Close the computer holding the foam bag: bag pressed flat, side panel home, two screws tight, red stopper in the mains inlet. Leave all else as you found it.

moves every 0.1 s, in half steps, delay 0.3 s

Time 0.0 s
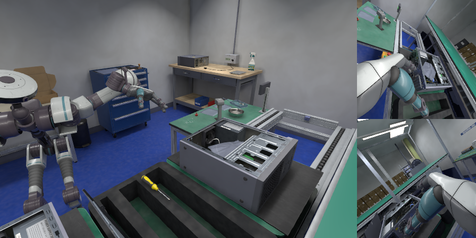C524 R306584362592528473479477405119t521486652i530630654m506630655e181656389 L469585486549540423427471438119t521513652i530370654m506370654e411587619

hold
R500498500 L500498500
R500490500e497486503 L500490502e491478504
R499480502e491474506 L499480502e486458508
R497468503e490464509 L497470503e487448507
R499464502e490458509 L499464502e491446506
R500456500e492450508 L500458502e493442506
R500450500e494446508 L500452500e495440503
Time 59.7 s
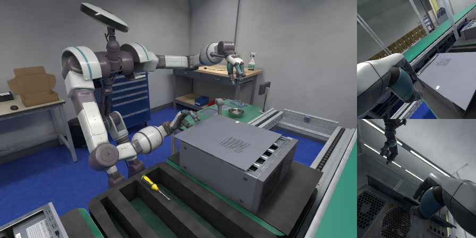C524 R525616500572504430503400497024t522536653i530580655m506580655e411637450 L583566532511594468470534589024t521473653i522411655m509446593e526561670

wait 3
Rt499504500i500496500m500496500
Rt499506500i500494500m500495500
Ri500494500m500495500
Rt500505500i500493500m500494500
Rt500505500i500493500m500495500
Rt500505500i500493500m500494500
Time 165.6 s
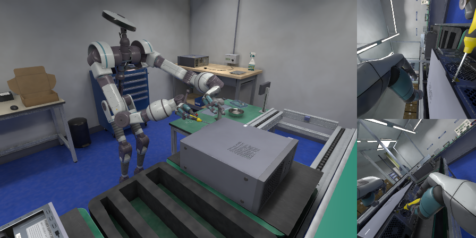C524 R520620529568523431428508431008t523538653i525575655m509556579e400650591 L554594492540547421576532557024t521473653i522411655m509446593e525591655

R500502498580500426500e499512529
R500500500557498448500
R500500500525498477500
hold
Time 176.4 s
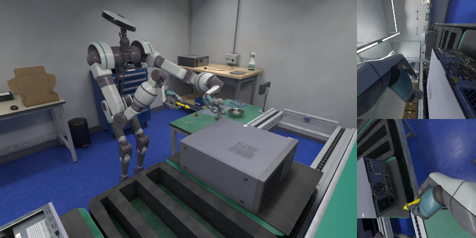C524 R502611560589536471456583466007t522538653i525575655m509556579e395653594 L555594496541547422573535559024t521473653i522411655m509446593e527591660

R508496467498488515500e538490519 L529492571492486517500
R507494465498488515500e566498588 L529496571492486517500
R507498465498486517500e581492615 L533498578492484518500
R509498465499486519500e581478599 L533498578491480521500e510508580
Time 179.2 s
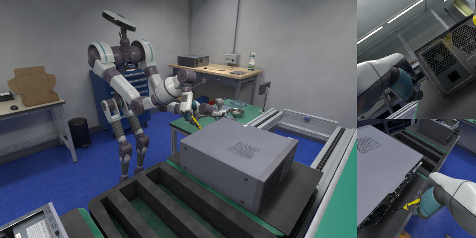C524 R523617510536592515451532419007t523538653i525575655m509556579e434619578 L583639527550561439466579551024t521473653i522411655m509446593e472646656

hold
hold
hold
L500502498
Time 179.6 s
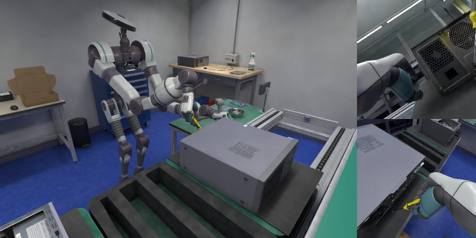C524 R523618509536592515452532418007t523538653i525575655m509556579e434618577 L583640526550561439466579551024t521473653i522411655m509446593e473645656

hold
hold
hold
R509498504495498503500e500496492
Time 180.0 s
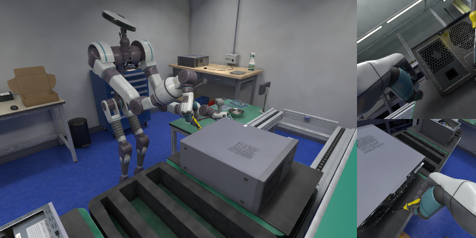C524 R523618509536592515452532418007t523538653i525575655m509556579e434618577 L583640526550561439466579551024t521473653i522411655m509446593e473645656

R518498508490496509500e500488484
R528496513484494517500e502478475
R533496516480494520500e504470468
R537498517481494521500e508464469
R539500515483492521500e513460472
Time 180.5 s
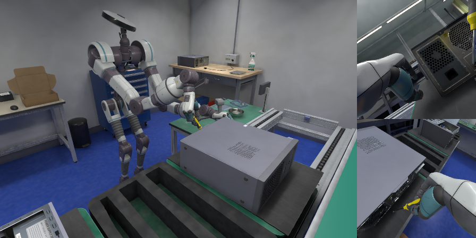C524 R527617511530595509452523415007t523538653i525575655m509556579e434616573 L583640526550561439466579551024t521473653i522411655m509446593e473645656

R536502511488494518500e520456480
R528506505494496516500t505522493e522458488
R520504499497498511500e518462491
R514504498500500508500e513472493
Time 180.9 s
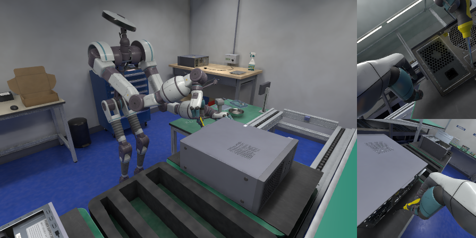C524 R533618513516599499454506411007t523538653i525575655m509556579e437607568 L583640526550561439466579551024t521473653i522411655m509446593e473645656

Re507486494
R502500501
hold
hold
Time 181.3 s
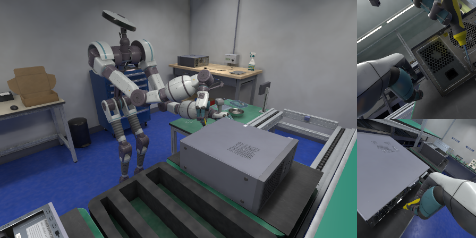C524 R537619513507600497454500411008t524538653i525575655m509556579e440601566 L583640526550561439466579551024t521473653i522411655m509446593e473645656

hold
hold
hold
R496502501
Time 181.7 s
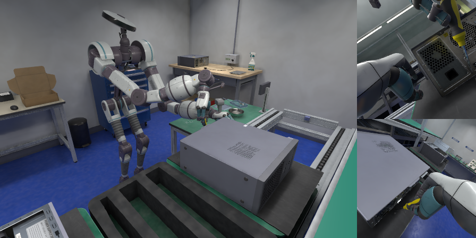C524 R537619513507600497454501411008t524538653i525575655m509556579e440601566 L583640526550561439466579551024t521473653i522411655m509446593e473645656

R495506503
R497510503
R498510500e494502493
R500508500e493496487
R500504500t502522493e492494486
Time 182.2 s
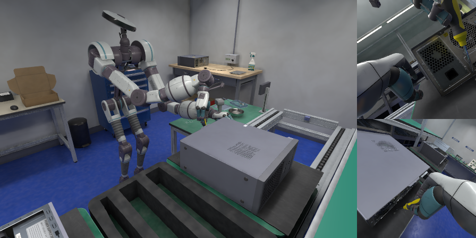C524 R536620514507600497454501411008t524538653i525575655m509556579e439602567 L583640526550561439466579551024t521473653i522411655m509446593e473645656

hold
R500500502
R503500503
R503500505
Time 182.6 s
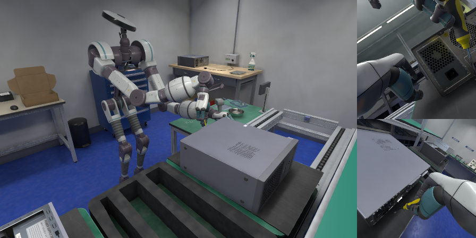C524 R536621514507600497454500411008t523538653i525575655m509556579e438602564 L583640526550561439466579551024t521473653i522411655m509446593e473645656

hold
R501498504
R501500504e502504510
R501500504e505506511
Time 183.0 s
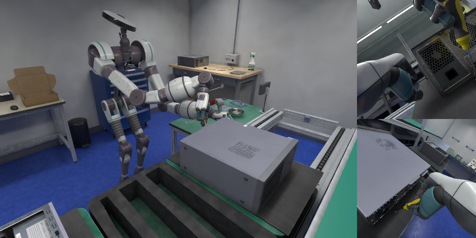C524 R537621514507600497454501411008t523538653i525575655m509556579e438602565 L583640526550561439466579551024t521473653i522411655m509446593e473645656

R501500504e503506512
R499500504e502506510
Re502506510
R499500504
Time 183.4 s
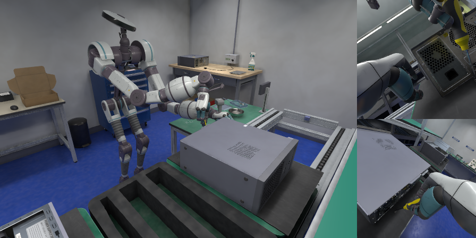C524 R537621515508600497454501411008t523538653i525575655m509556579e439603567 L583640526550561439466579551024t521473653i522411655m509446593e473645656

Re502506510
R501498504498500500500
R499500504e503506512
R497500503e503508512
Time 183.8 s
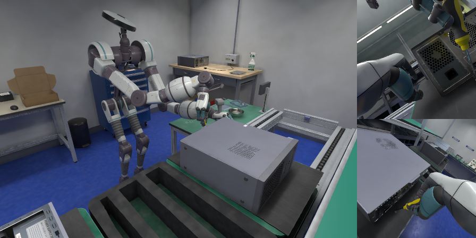C524 R537621516507600497454501411008t523538653i525575655m509556579e439604568 L583640526550561439466579551024t521473653i522411655m509446593e473645656

R497500503e503508512
Re502506510
R499500502
hold
